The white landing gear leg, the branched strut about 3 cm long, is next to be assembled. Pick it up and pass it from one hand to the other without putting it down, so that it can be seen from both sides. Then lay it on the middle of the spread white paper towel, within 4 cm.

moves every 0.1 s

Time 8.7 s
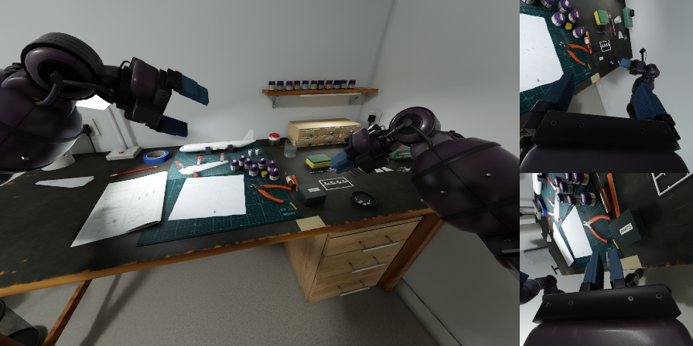C532 R551559357441570541573567490013e597565263 L466523345574547548563427475094e366552301

R468481496496506517500 L520507509489497487500
R466481498498507517500 L520508509489497487500
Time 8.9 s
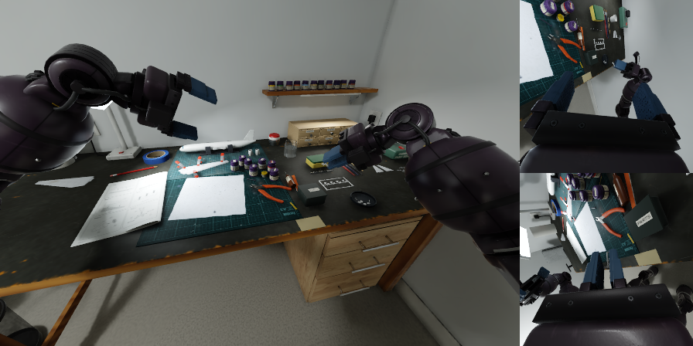C532 R545554356435564541564575485013e595566263 L470524347577544546556419482094e367552302

R466481500499508517500 L520508509488497487500
R466480501501509517500 L519507509488496486500
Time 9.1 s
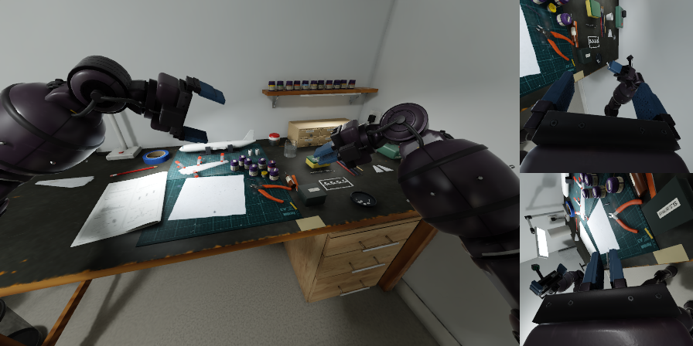C532 R538551356430556545554582481013e592569264 L474526349580540544549413491094e368553304

R466481501501510517500 L519507509489496487500
R466481501501510517500 L520508510489497487500
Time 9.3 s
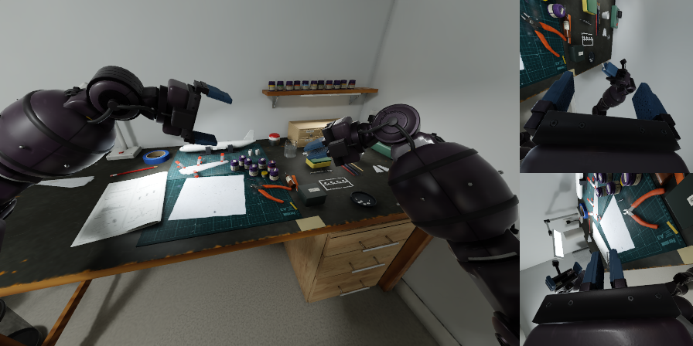C532 R531547356427547550542588478013e589572264 L478527351582536544540409499094e369553305

R465480502501510517500 L520507510489497487500e506500508
R465481502502510517500 L519507509488496487500
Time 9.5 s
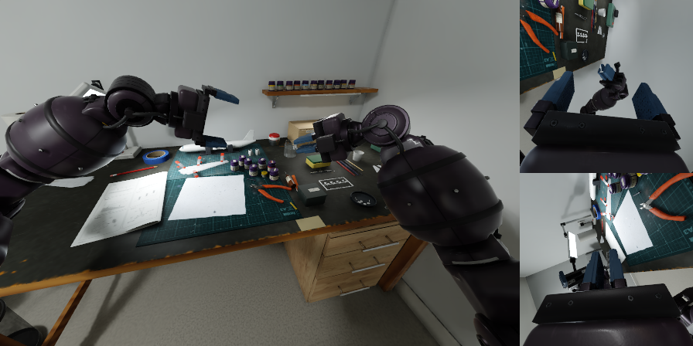C532 R524543356426538555530592476013e584575265 L482529354585532543532405507094e371553307

R467481501502510517500 L519507509489496487500
R468481501501510517500 L518507509489497487500
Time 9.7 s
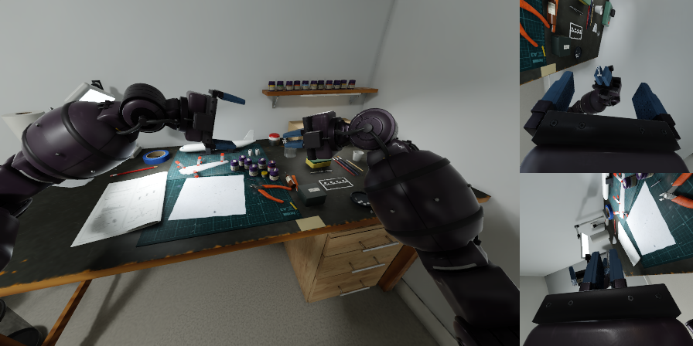C532 R517539357426529561517596476013e579578265 L486530355586527543523404516094e372554309

R470483501501509515500 L516506509490497489500
R475485501501507512500 L513505507492498491500e509507507
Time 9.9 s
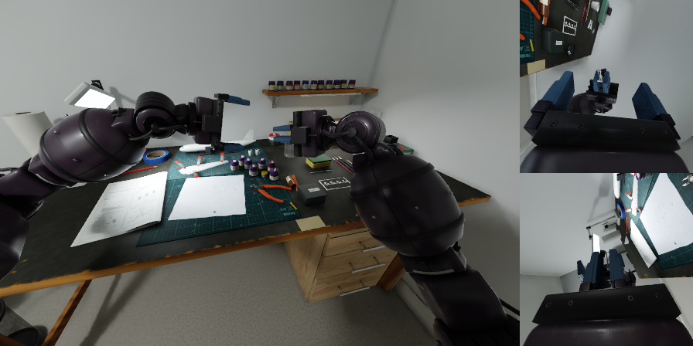C532 R510535357427520566504597475013e574580266 L490532357587523543514404523094e375556311

R482489501501505509500 L510503504494498493500
R488493501500504507500 L506503503496499496500
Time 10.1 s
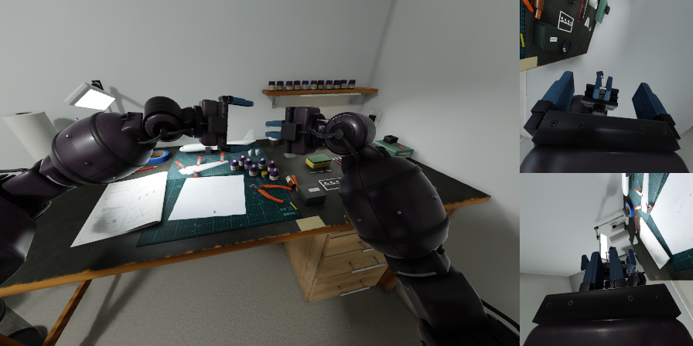C532 R507533357429515569497597476013e570581266 L492533359588520543508404528094e376558312

R493496500 L504502502498499498500
hold
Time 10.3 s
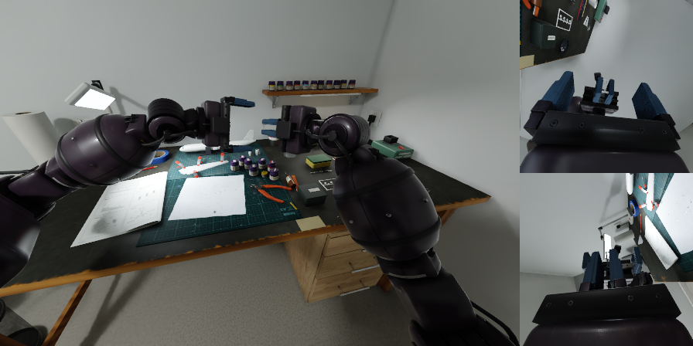C532 R505532357430513570493597476013e568582266 L493533359588520544507405530094e377558313

hold
hold
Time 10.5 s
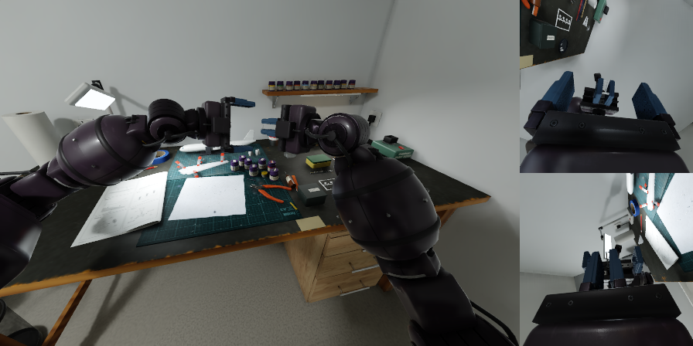C532 R505532357430513570493597476013e568582266 L493533359588519544506405530094e377559313

L500500500
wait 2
L501500501500500500460
L503501503500499500460
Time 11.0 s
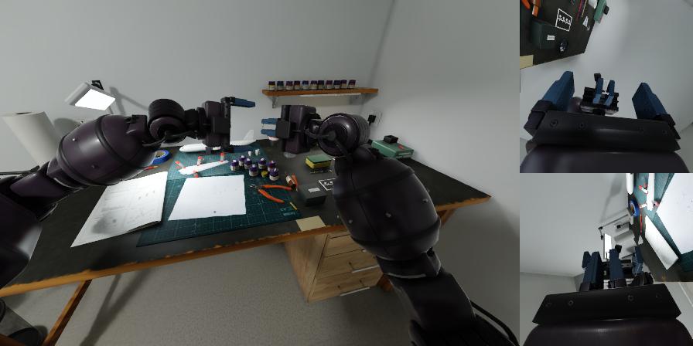C532 R505532357430513570493597476013e568582266 L493533359588520544506405530094e378559313

L505502505499499500460
L506503507499498500500
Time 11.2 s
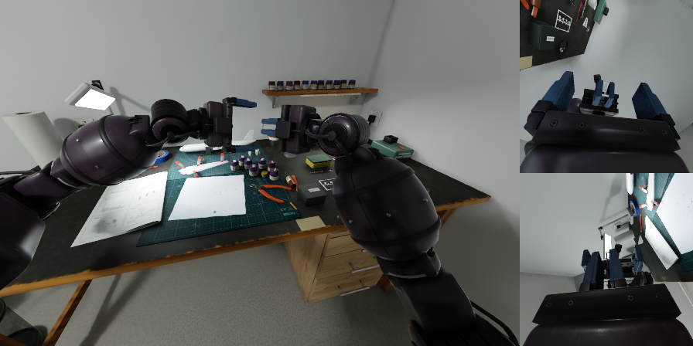C532 R505532357430513570493597476013e568582266 L494533360587520545506405530087e378559314

L507502507500498500460
L508502505500499500460e506498507
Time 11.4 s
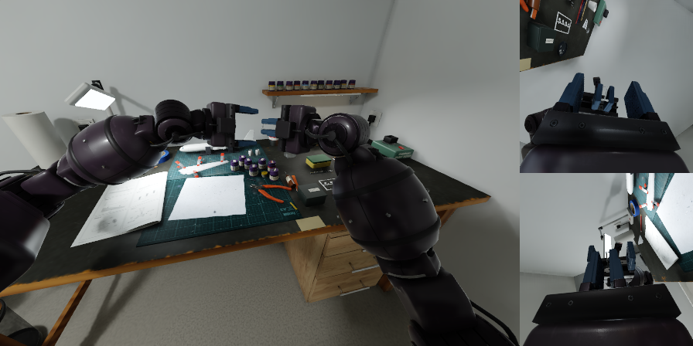C532 R505532357430513570493597476013e568582266 L495534361587520546506405531066e380559315

L508502504500500500464e505496506
L507502504e505497505
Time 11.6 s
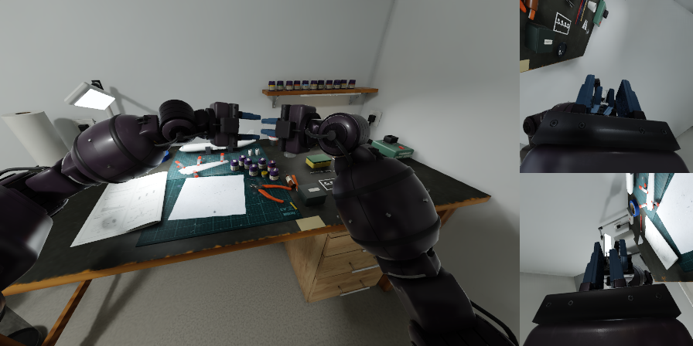C532 R505532357430513570493597476013e568582266 L497534362587520546506405531030e381558317

R500500500 L505501503e504499504
L504501502e503500503
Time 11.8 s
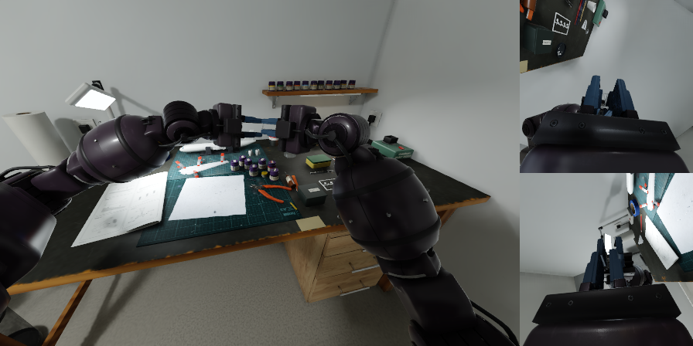C532 R505532357430513570493597476013e568582267 L498535363587520546505405530022e382558318

Le502500502
hold
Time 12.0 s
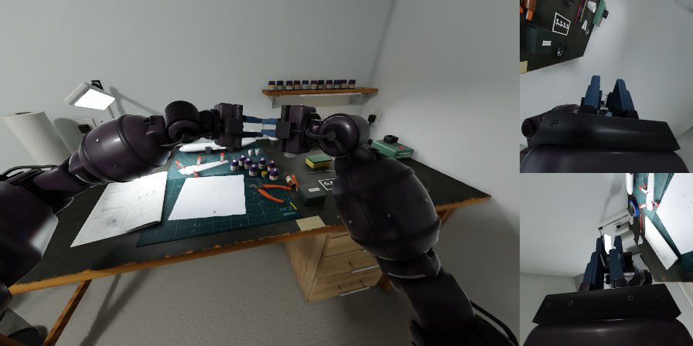C532 R505532357430513570493597476013e568582266 L499535364587520546505405531022e382558318

hold
hold
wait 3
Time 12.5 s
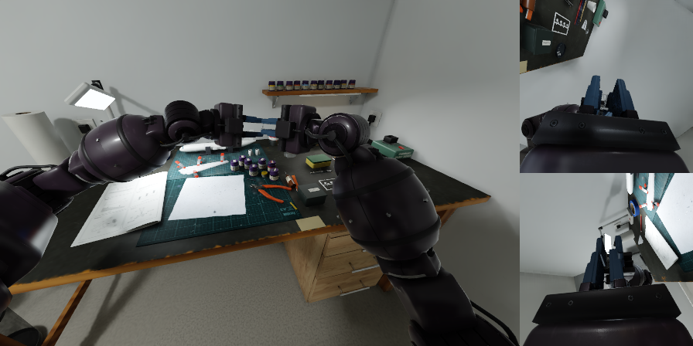C532 R505532357430513570493597476013e568582266 L499534364587520546505405530022e382558318

L499501501500500500496
hold
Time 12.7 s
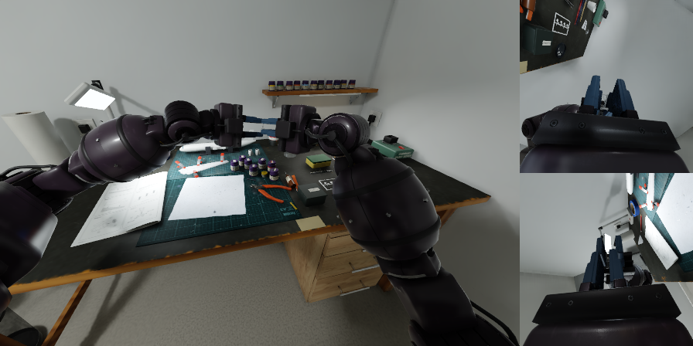C532 R505532357430513570493597476013e568582266 L499535364587520546505405530022e382558318

hold
hold
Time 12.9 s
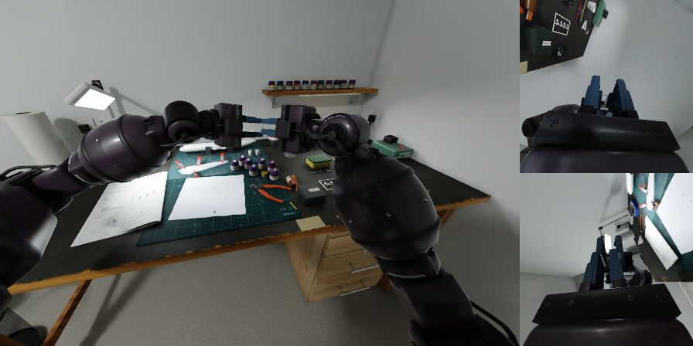C532 R505532357430513570493597476013e568582266 L499535364587520546505405530018e382558318

hold
L500500500500500500496
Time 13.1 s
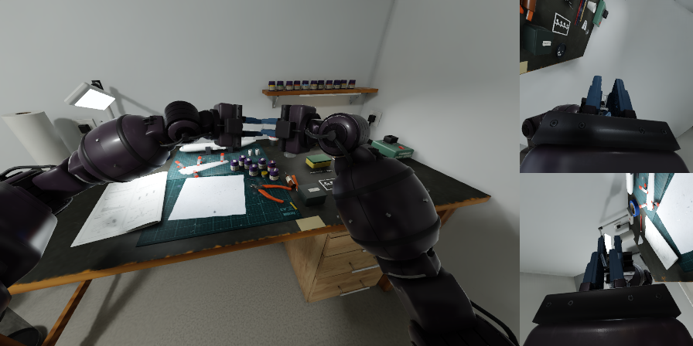C532 R505532357430513570493597476013e568582266 L499535364587520546505405530014e382558318

hold
L500500500500500500496
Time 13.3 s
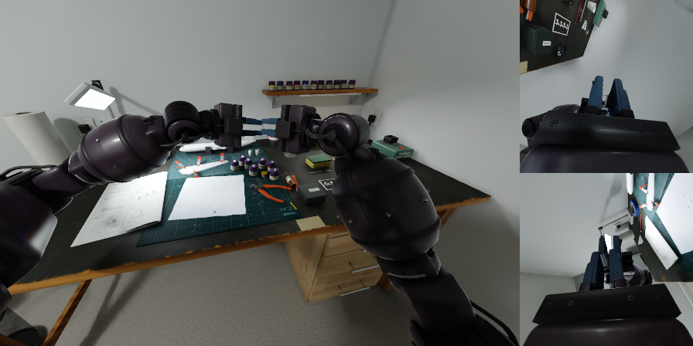C532 R505532357430513570493597476013e568582266 L499535364587520546505405530011e382558318

hold
L500501500500500500497
